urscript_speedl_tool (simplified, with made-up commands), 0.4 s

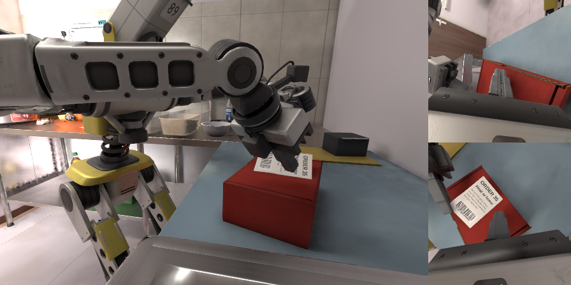R 138 125 357, 55 74 38, 59 -2 -81, 0. L 107 134 483, -65 54 -53, 26 82 52, 0. Base. Camera 249, 0 24 97, 100 -1 0

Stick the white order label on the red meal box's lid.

right: speedl(in_tool([0.039, -0.028, 0.051, 0.00, 0.00, 0.00]), a=5)
right: rq_move(254)
left: speedl(in_tool([-0.002, 0.020, 0.007, 0.04, 0.01, 0.00]), a=5)
left: rq_move(255)
set_base([0.000, 0.000, 0.000])
